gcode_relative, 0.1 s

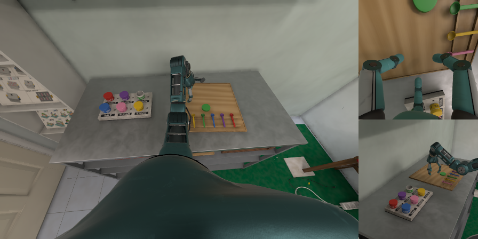R 611 -166 83, -11 2 -99, -66 75 9, 72, tips 0 -44 152, 38 22 152, -38 22 153. Base. Camera 98 -15 639, 53 -11 -84, -21 -98 0

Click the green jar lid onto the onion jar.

G91 G1 X-12.0 Y-24.9 Z-1.2 A-0.2 B-0.7 C-3.3 S72.0
